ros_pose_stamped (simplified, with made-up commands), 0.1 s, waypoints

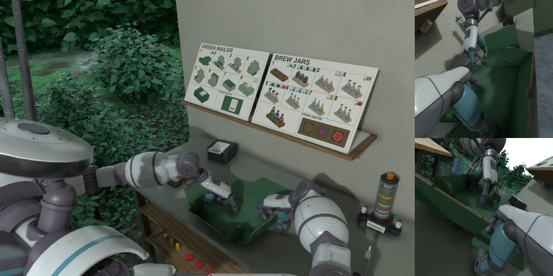R 804 -185 7, 2 12 -99, 16 98 12, 28, tips 24 24 134, 25 91 136, 8 54 93. L 732 12 21, 0 0 -100, -58 82 0, 67, tips 21 2 154, 21 -118 155, 8 -54 91. Camera -79 -652 918, 67 58 -46, 63 -77 -7
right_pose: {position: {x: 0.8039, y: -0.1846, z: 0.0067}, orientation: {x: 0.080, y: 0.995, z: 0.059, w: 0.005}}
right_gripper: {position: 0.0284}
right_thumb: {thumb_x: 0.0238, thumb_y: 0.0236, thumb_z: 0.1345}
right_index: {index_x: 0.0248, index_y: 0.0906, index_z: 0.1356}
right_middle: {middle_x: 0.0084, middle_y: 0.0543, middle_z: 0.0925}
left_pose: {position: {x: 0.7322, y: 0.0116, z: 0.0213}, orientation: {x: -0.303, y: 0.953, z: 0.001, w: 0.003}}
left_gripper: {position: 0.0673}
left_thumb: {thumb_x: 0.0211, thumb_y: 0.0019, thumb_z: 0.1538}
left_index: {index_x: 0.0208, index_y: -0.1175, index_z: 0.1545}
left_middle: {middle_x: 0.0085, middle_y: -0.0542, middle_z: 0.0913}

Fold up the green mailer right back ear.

right_pose: {position: {x: 0.8060, y: -0.1788, z: 0.0129}, orientation: {x: 0.078, y: 0.995, z: 0.060, w: 0.006}}
right_gripper: {position: 0.0135}
right_thumb: {thumb_x: 0.0249, thumb_y: 0.0311, thumb_z: 0.1315}
right_index: {index_x: 0.0248, index_y: 0.0907, index_z: 0.1356}
right_middle: {middle_x: 0.0084, middle_y: 0.0550, middle_z: 0.0931}
left_pose: {position: {x: 0.7319, y: 0.0145, z: 0.0029}, orientation: {x: -0.303, y: 0.953, z: 0.018, w: -0.003}}
left_gripper: {position: 0.0670}
left_thumb: {thumb_x: 0.0216, thumb_y: 0.0011, thumb_z: 0.1534}
left_index: {index_x: 0.0214, index_y: -0.1176, index_z: 0.1548}
left_middle: {middle_x: 0.0085, middle_y: -0.0542, middle_z: 0.0905}
